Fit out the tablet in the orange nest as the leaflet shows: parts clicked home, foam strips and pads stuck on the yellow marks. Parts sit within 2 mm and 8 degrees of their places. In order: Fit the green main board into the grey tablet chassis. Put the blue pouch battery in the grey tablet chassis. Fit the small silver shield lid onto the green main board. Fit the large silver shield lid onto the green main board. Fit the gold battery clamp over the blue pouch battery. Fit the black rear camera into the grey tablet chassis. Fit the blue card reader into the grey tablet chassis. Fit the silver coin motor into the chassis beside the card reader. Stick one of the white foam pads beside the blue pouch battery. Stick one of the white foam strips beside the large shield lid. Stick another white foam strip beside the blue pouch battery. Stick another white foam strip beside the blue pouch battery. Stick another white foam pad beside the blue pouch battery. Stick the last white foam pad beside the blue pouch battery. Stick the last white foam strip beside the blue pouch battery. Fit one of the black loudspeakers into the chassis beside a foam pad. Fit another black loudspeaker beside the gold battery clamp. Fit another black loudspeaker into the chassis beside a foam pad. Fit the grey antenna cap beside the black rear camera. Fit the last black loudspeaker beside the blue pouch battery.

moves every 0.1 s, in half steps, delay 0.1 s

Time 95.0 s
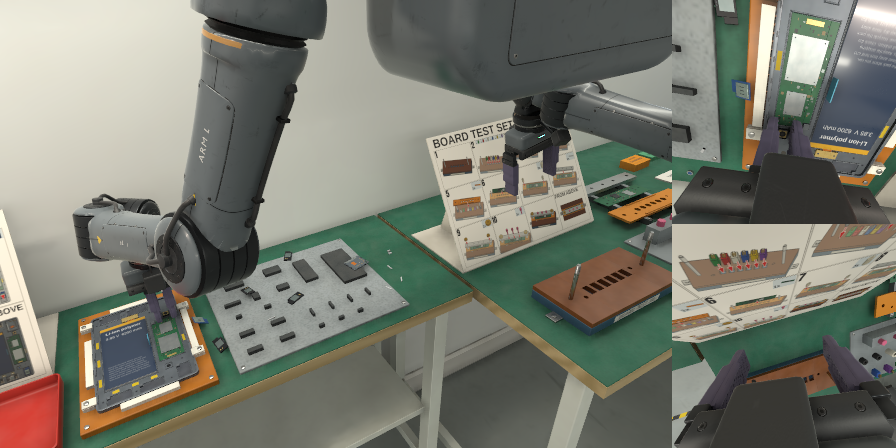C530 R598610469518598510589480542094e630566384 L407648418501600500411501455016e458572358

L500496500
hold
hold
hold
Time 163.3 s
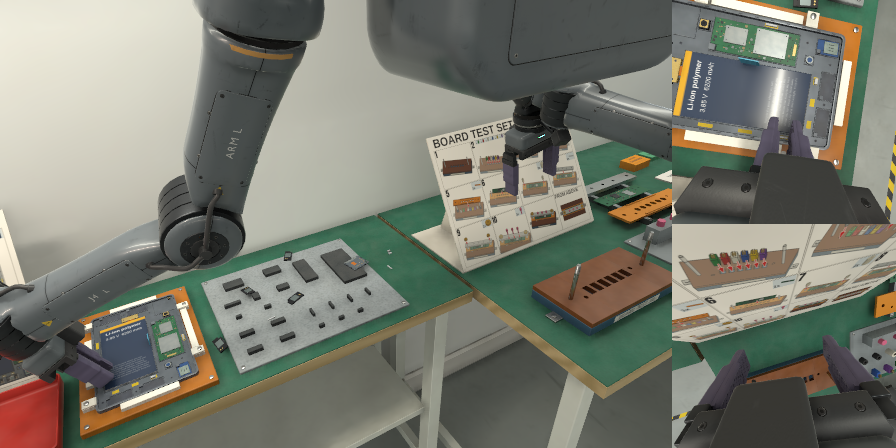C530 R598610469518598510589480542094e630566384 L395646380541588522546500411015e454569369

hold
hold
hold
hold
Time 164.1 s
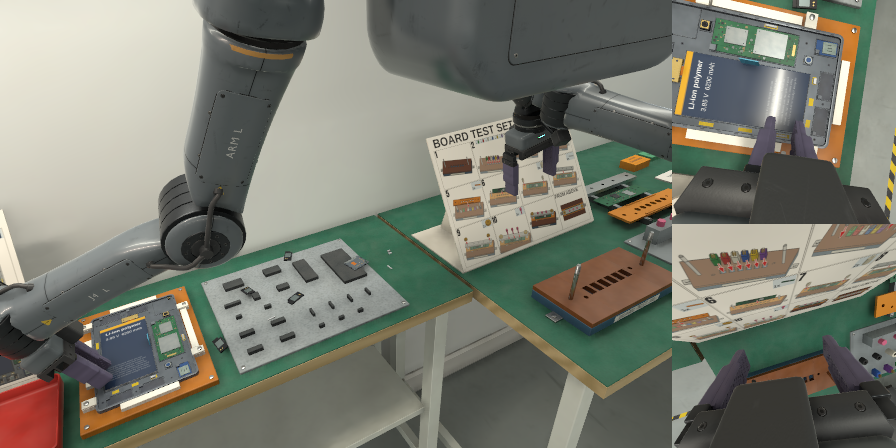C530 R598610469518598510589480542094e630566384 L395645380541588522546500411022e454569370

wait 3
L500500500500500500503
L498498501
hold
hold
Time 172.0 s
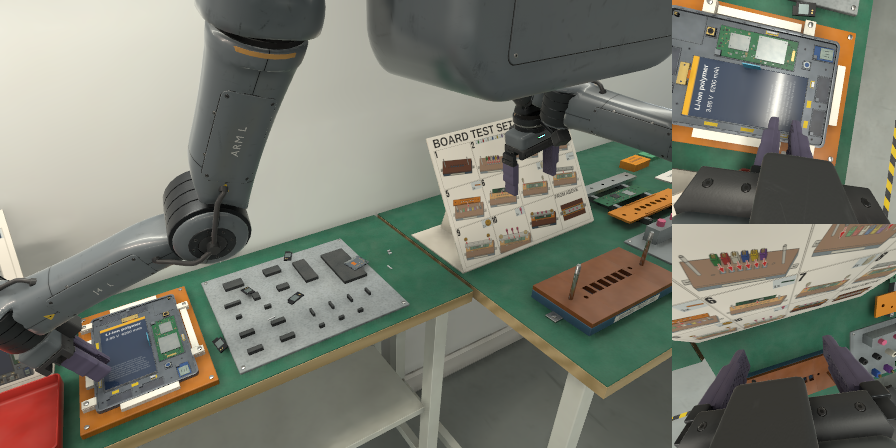C530 R598610469518598510589480542094e630566384 L396643380541588522547500412021e455569372

hold
hold
L499512498500500500479
L499522498
L499516498
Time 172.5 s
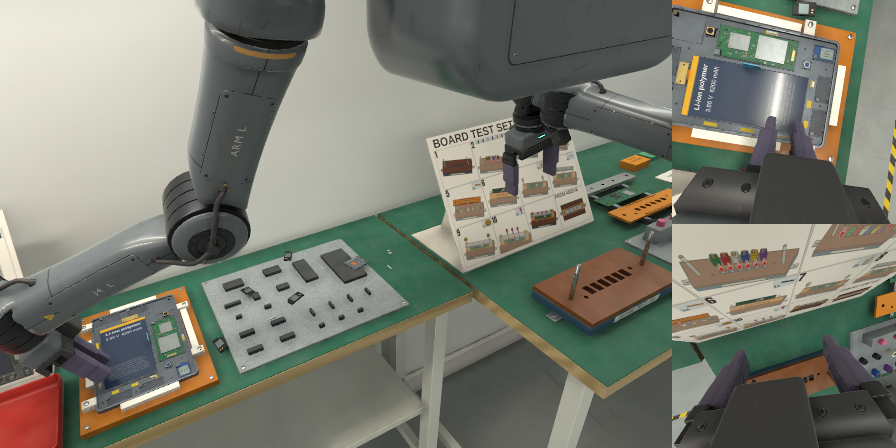C530 R598610469518598510589480542094e630566384 L396644380542588522547500412021e454569370

hold
hold
L501500502
hold
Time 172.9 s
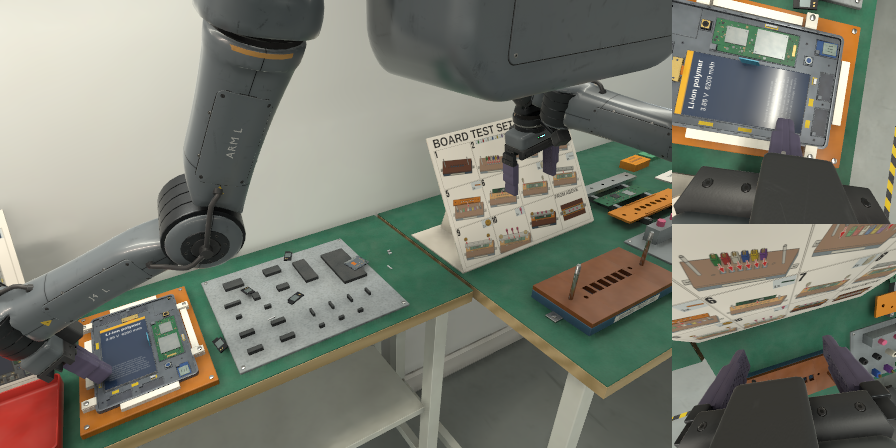C530 R598610469518598510589480542094e630566384 L395646380542588522547500412000e454569370

hold
hold
L500502500
L500506500
L500506500
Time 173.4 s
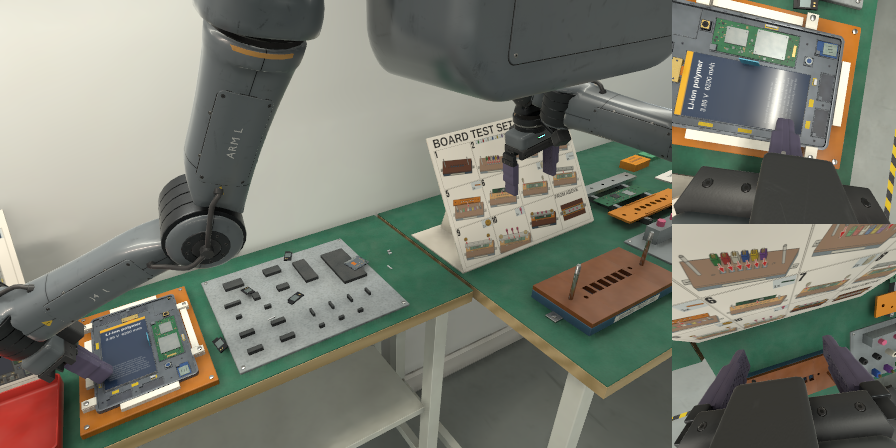C530 R598610469518598510589480542094e630566384 L395646380541588522547500412000e454569369

L500504500
hold
L502502499
hold
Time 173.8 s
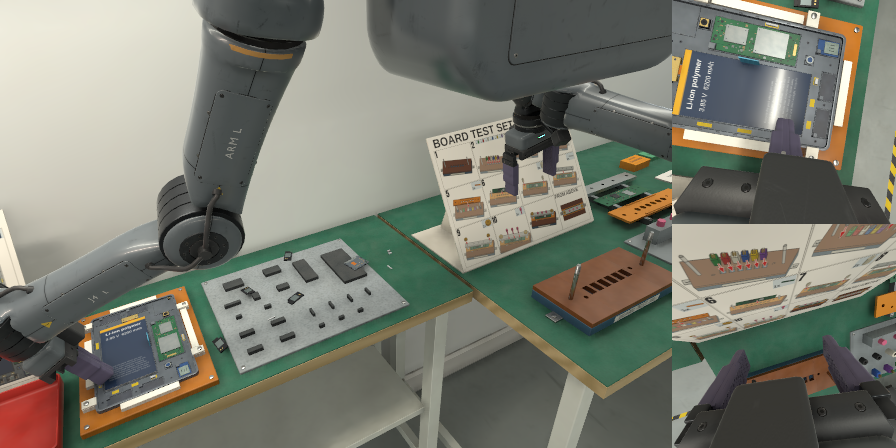C530 R598610469518598510589480542094e630566384 L395647380542588522547500412000e454569369

hold
L502494499
L502484499500500500521
L500480500
L498480501
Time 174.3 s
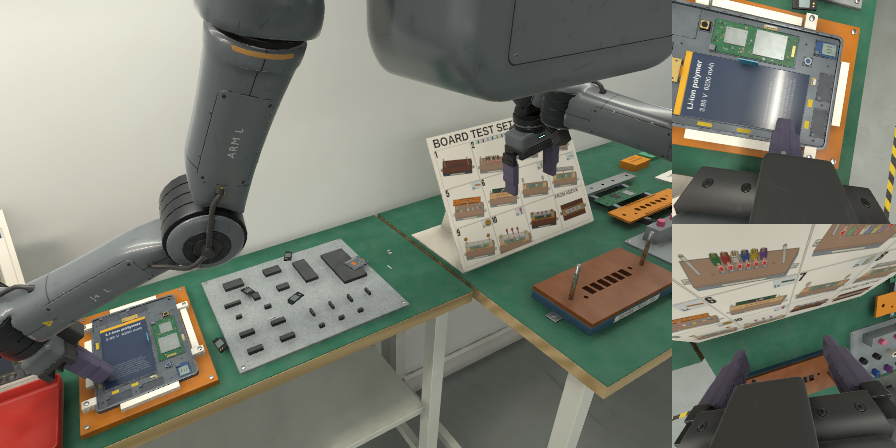C530 R598610469518598510589480542094e630566384 L396644379541588522547500412000e455569371

hold
hold
L502500499
hold
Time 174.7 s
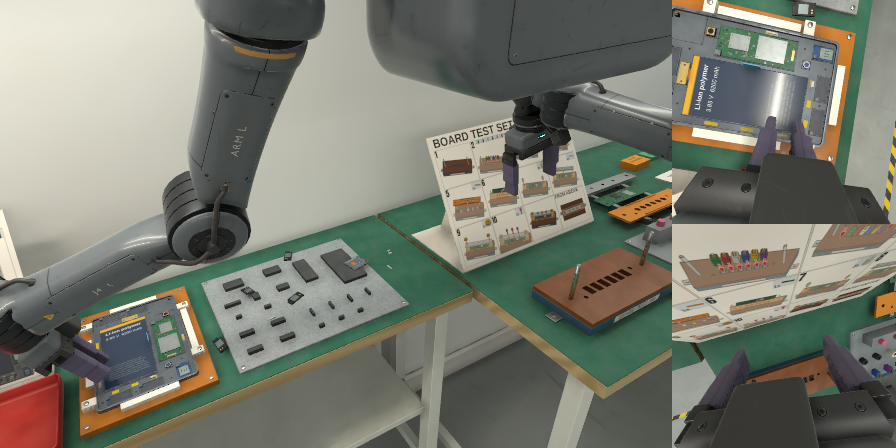C530 R598610469518598510589480542094e630566384 L395642380541588522547500412021e455569372

hold
hold
Le507504499
Le514506501
Le516506500
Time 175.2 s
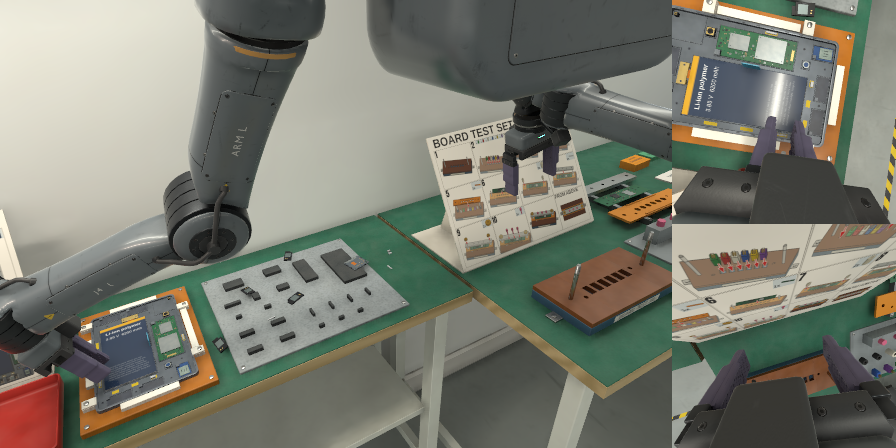C530 R598610469518598510589480542094e630566384 L395642380541588522547500412021e455570372

Le514506498
Le513506497
hold
L500500500e510506494
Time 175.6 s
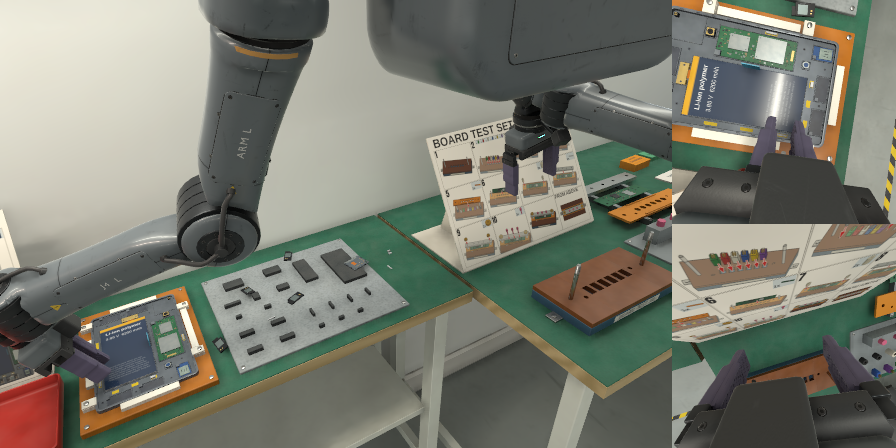C530 R598610469518598510589480542094e630566384 L396642380542588522547500412021e459571372

Le512506493
L507498505498504501492
L527496516497510503500
L551494530497520505500
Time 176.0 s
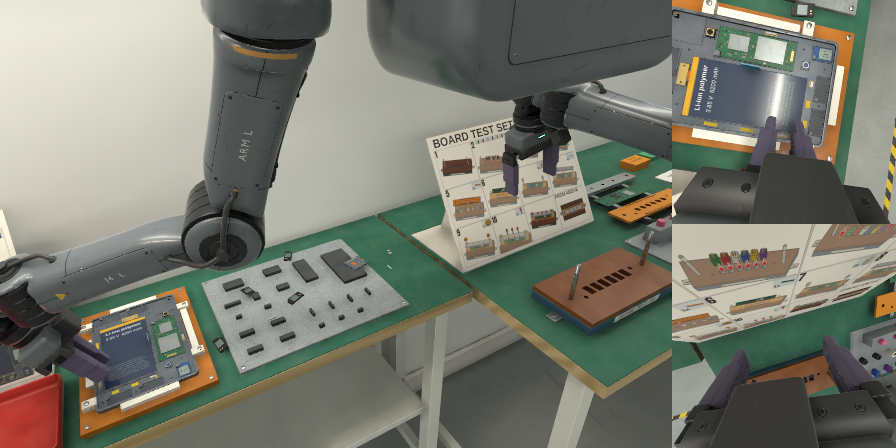C530 R598610469518598510589480542094e630566384 L396642380542588521546500411021e461572371

L577496542496528508500
L594498549498534510500
L598500554498536510500e599514490
L595502553498538510500
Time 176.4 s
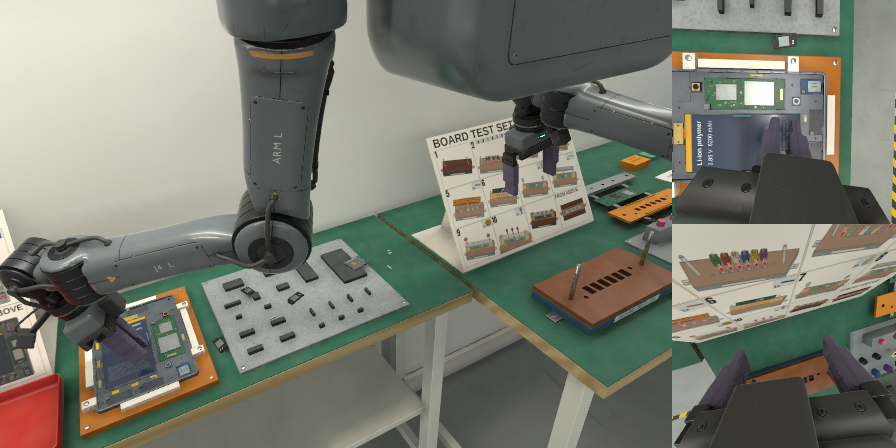C530 R598610469518598510589479542094e630566384 L411641388539591511527500404013e478575373

L595502553499538511500
L593502555499536511500
L595502556501536510500e561498448
L595500556503536510500e545498436
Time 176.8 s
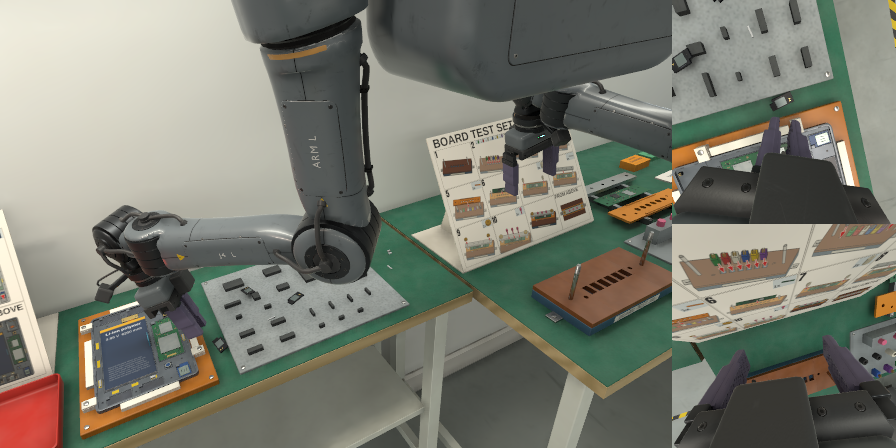C530 R598610469518598510589479542094e630566384 L432641401532595499499499400013e497576367

L595502553503536510500
L595502556503536510500
L594500559503536510500
L592500559503536510500
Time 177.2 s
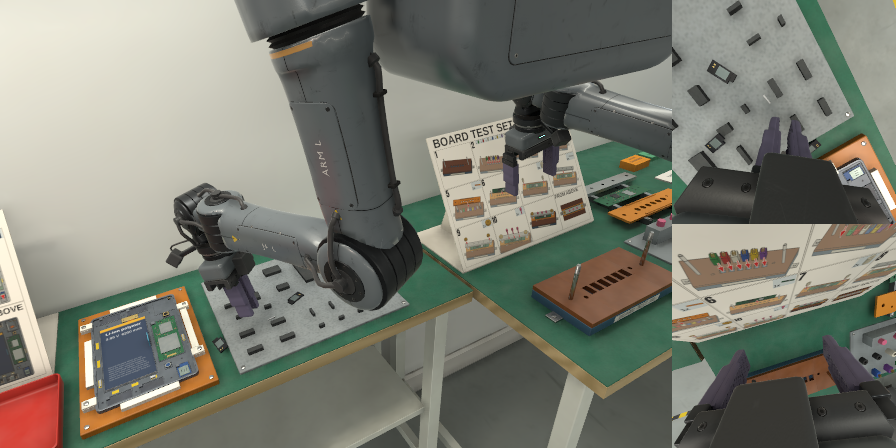C530 R598610469518598510589479542094e630566384 L456641415521597492468500405013e505576351

L593502558506538510500
L592502559508538509500
L592500559506536508500
L591500562508536509500
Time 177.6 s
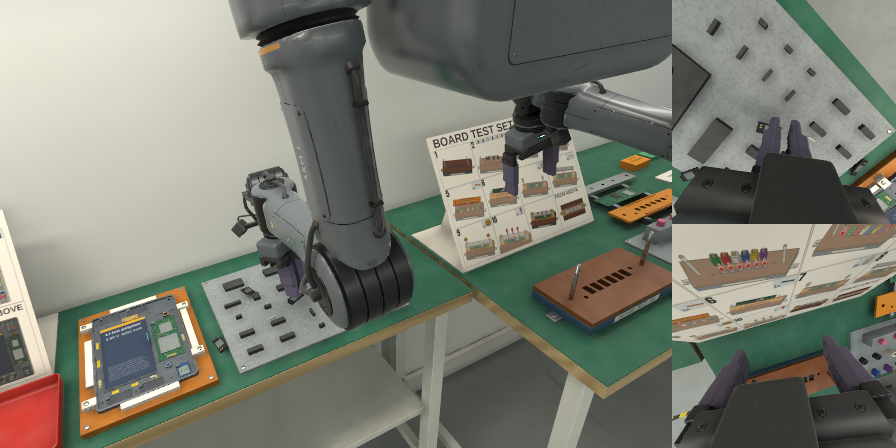C530 R598610469518598510589480542094e630566384 L475642426512599491445500416013e500576347

L591500562509536508500
L591500562509536508500
L593502563511536507500
L593506563510534505500
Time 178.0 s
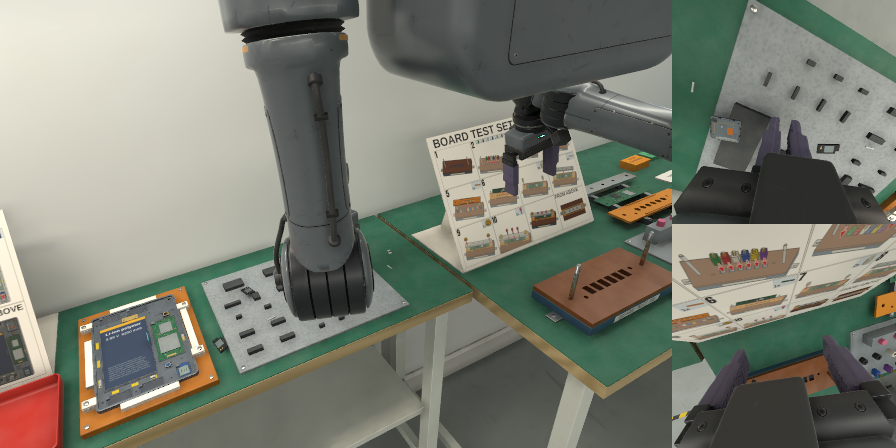C530 R598610469518598510589479542094e630566384 L498642440503600496422500438013e490578355

L591512562505522503500
L586514558504512502500
L565514542
L540512526
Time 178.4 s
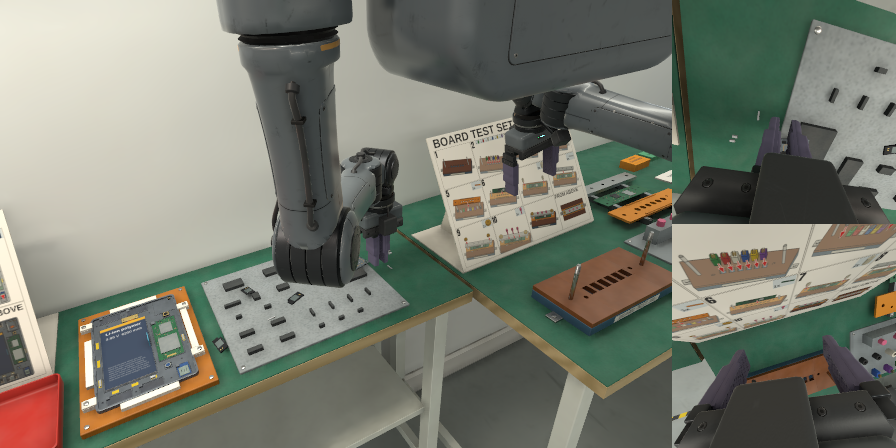C530 R598610469518598510589479542094e630565384 L518644453500600500413500450013e490577369

L519506513
hold
hold
hold
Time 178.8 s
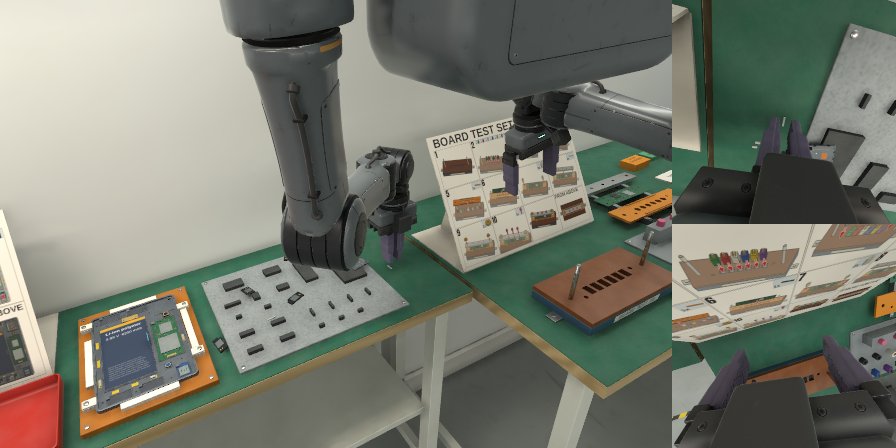C530 R598610469518598510589479542094e630566384 L522646455500600500413500450013e492576372

hold
L500516500
L500530500e505500503
L498528501
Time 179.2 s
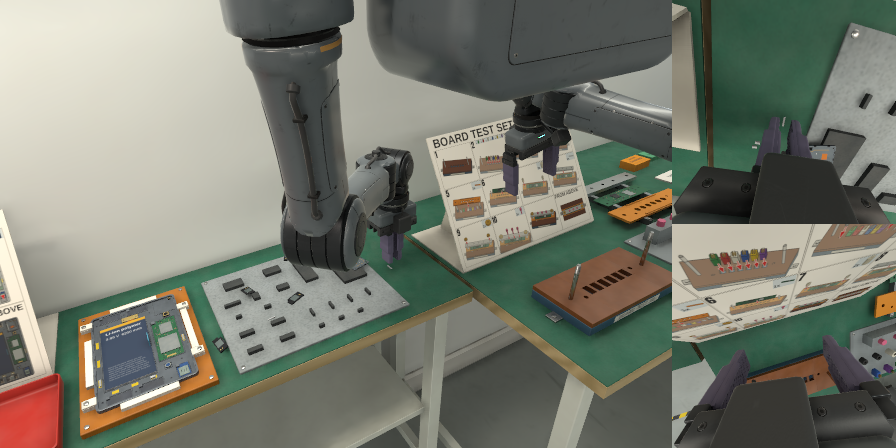C530 R598610469518598510589480542094e630566384 L522648455500600500413500450013e492576372

L500522500
L498516501
L500512500
L500508500
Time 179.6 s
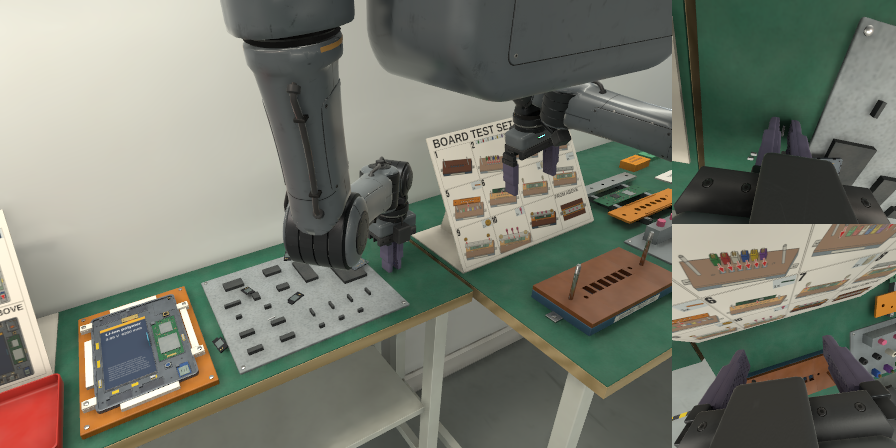C530 R598610469518598510589480542094e630566384 L522652456500600500413500450013e492576373

hold
hold
L500504500500500500497
L500502500
hold
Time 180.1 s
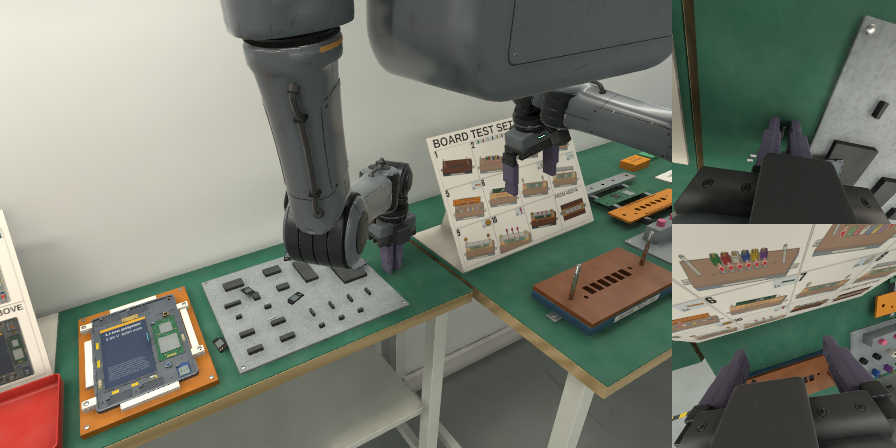C530 R598610469518598510589480542094e630566384 L522653456500600500413500450010e492576373

L499502498500500500497
hold
L499502498500500500497
hold
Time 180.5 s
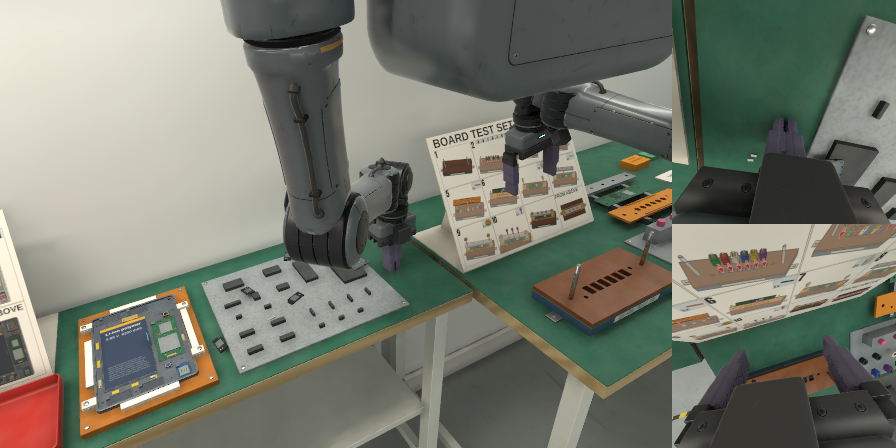C530 R598610469518598510589480542094e630566384 L522652456500600500413500450002e492576373

hold
L502494499
L502484499
L500472500500500500509
L498466501
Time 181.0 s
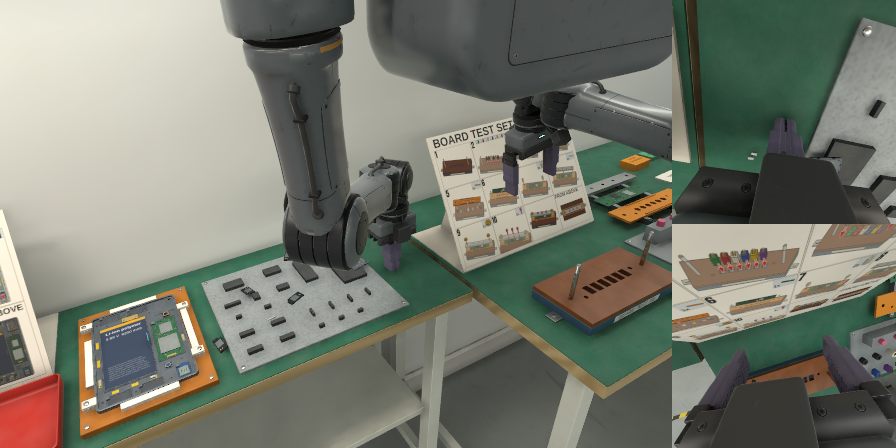C530 R598610469518598510589480542094e630566384 L522651455500600500413500450001e492576372

L500478500
hold
L500500500
hold
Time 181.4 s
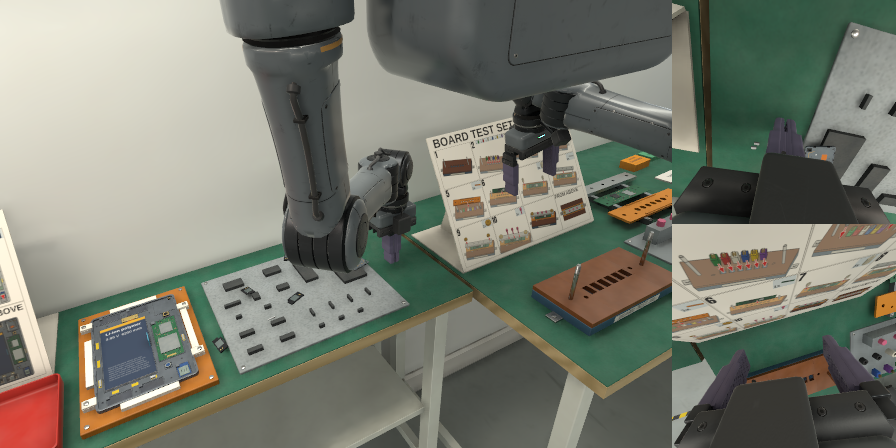C530 R598610469518598510589480542094e630566384 L522646455500600500413500450002e492576371

hold
hold
L481484490500482500500
L456472479500462500500
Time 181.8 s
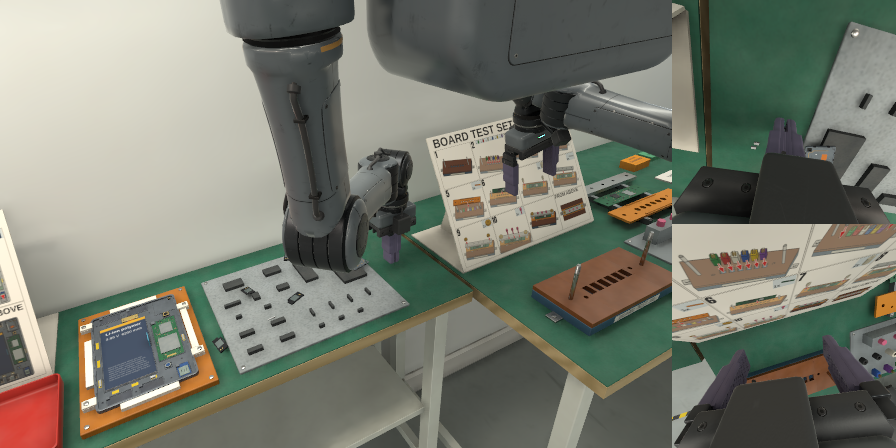C530 R598610469518598510589480542094e630566384 L521646455500600500414500448002e492576371

L428474464500444500500
L407480455498432501500
L398490450498426501500
L396496451500426500500
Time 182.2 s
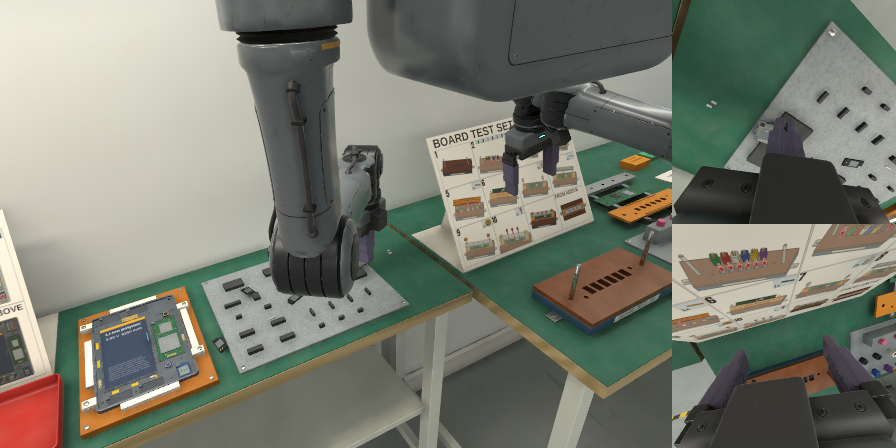C530 R598610469518598510589480542094e629566384 L504640447500600500446500416002e489578360

L396500451500426500500
L396500451498426501500
L396500451498426501500
L396502451498426501500
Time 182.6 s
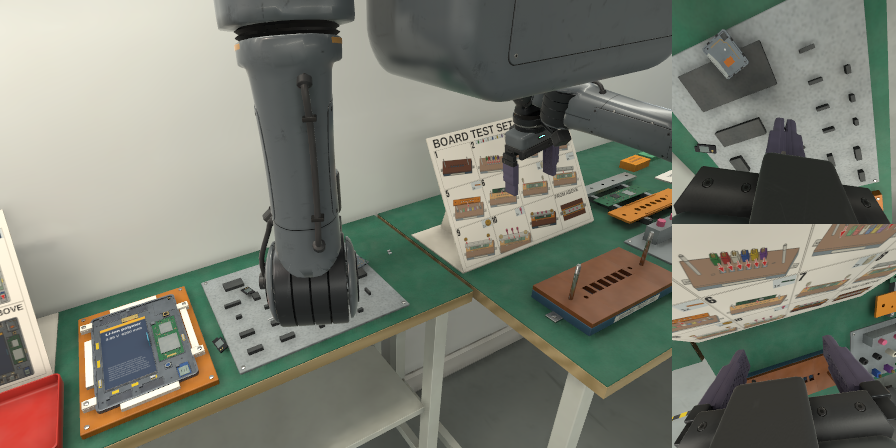C530 R598610469518598510589480542094e629566384 L481640436501600500500500400002e489577348

L398502450498426501500
L396500451500426503500
L396500451500426503500
L396500451500426500500
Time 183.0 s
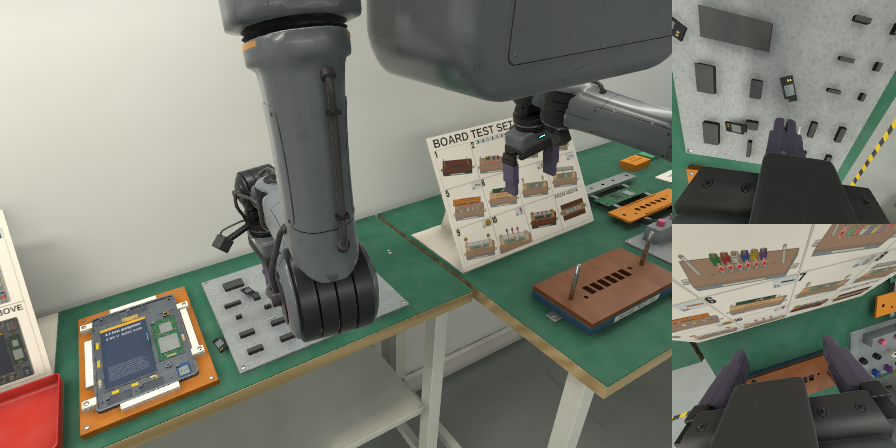C530 R598610469518598510589480542094e630566384 L458640425500600500554500416002e493577343

L398500453500426500500
L398500453498426501500
L396500451498426501500e477506535
L395500453498426501500
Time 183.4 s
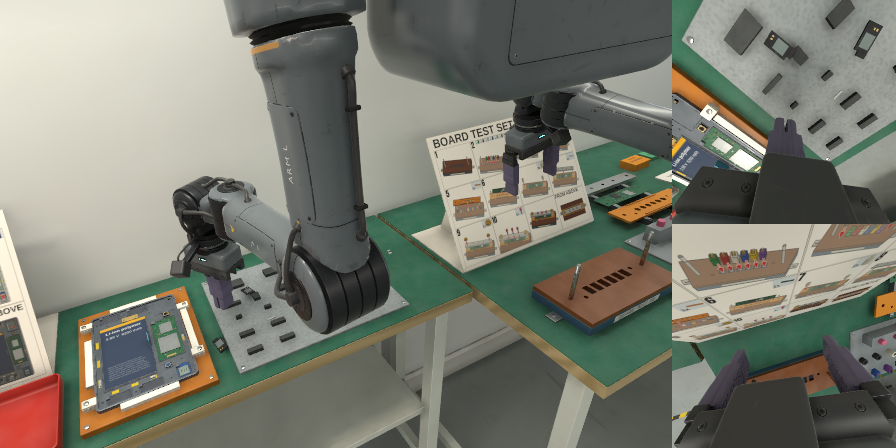C530 R598610469518598510589480542094e630566384 L435640414501600500591500459002e495577347

L396500454498426501500
L396500451498426501500
L396502451500426500500
L398506453500430500500
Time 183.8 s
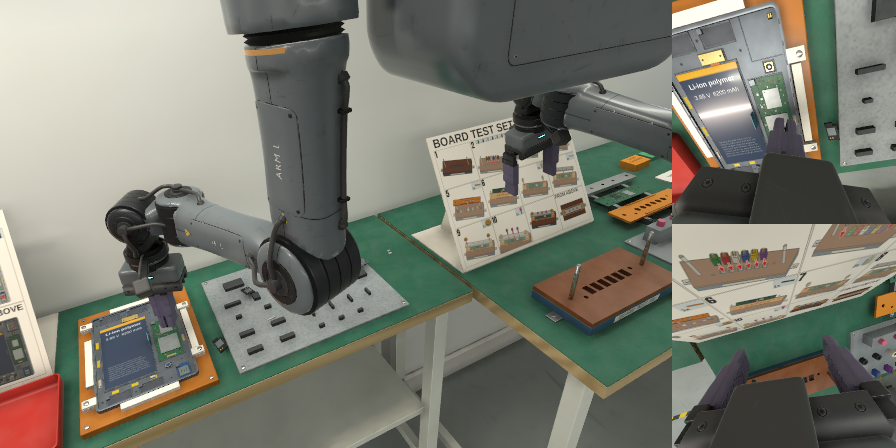C530 R598610469518598510589480542094e630566384 L413640403501600500599499515002e487578356

L398516453498450501500
L403524453498474501500
L425524464498490501500
L449518477
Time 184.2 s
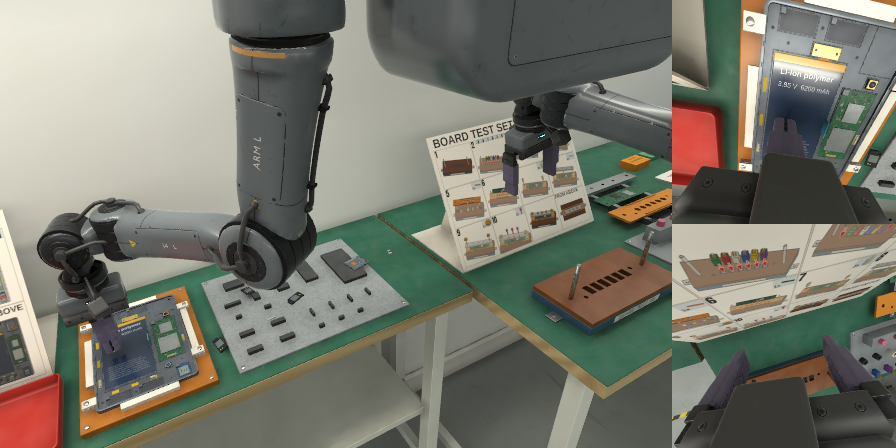C530 R598610469518598510589480542094e630566384 L391644393501600500589499546002e474576366

L475512489
hold
hold
hold
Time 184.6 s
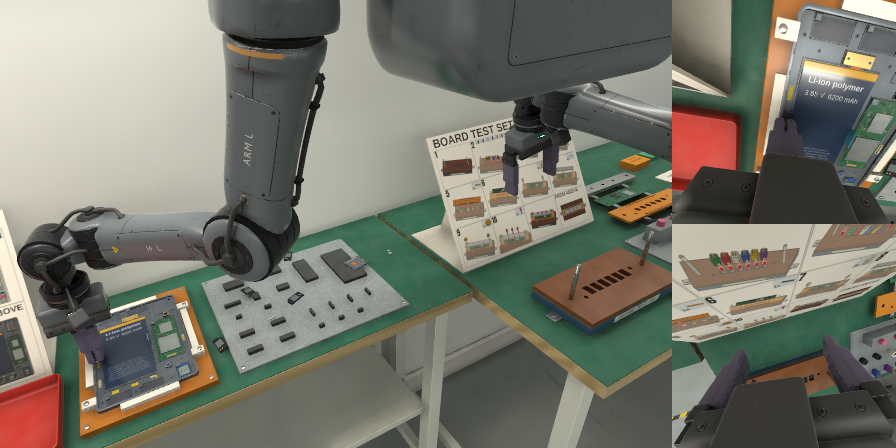C530 R598610469518598510589480542094e630566384 L386646391500600499589500546002e469575369

L500504500
L502508499501500502500
hold
L500504500500500500511
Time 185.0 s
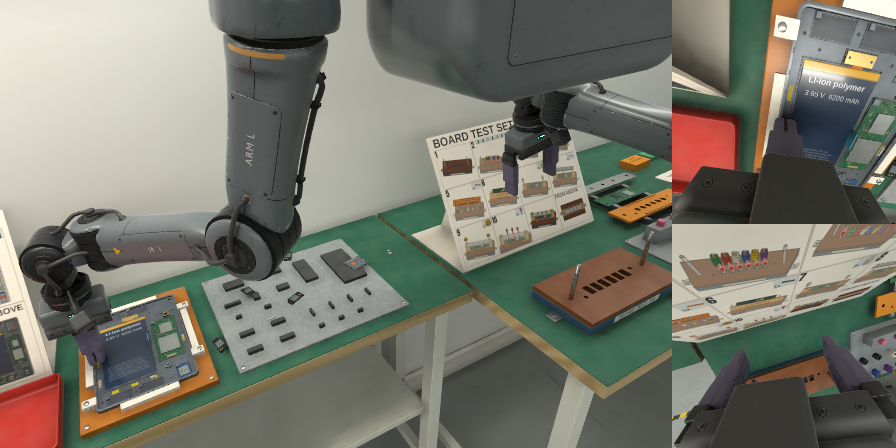C530 R598610469518598510589480542094e630566384 L386647390500600500589500546002e470575369

hold
hold
hold
hold
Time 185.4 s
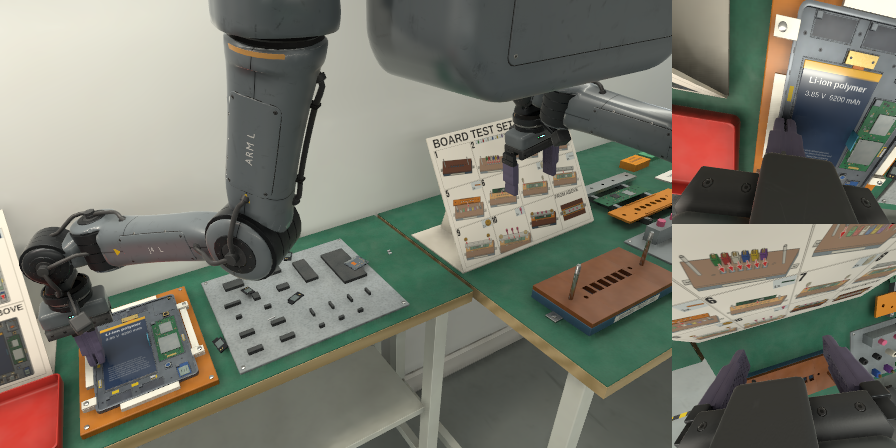C530 R598610469518598510589480542094e630566384 L386648390500600500589500546008e470575370

hold
hold
L500496500
L500492500500498500510
L502494499497482497500
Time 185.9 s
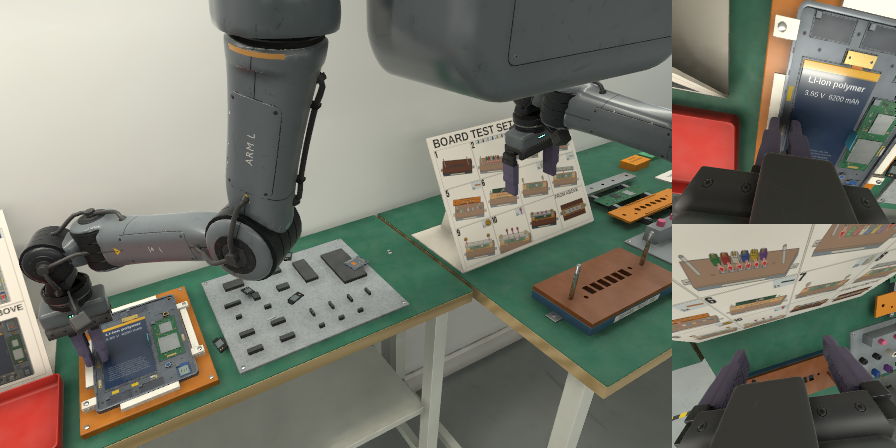C530 R598610469518598510589480542094e630566384 L386647391500600500589500546020e470575369

L503498497492460494500e475492505
L503498497489440491500
L506496498487426488500
L507498496487420482500
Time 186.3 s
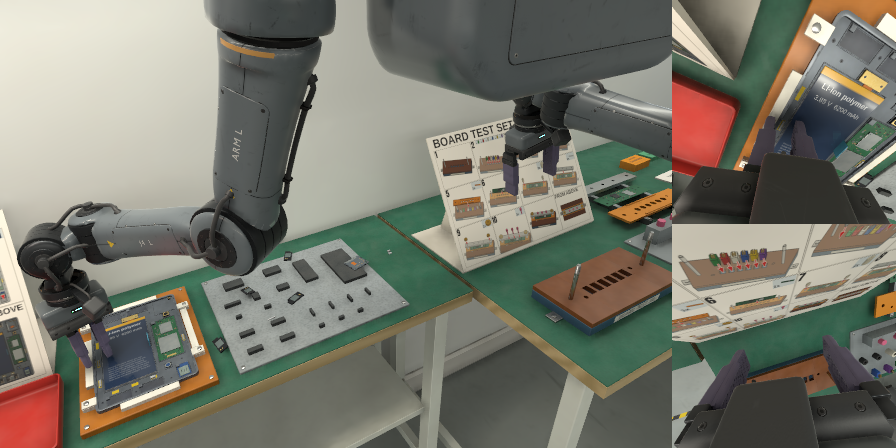C530 R598610469518598510589480542094e630566384 L387646390506600495567500574023e465573370

L507498496490418482500
L506496500495418481500
L507498502496420480500e446468530
L508496504499420477500
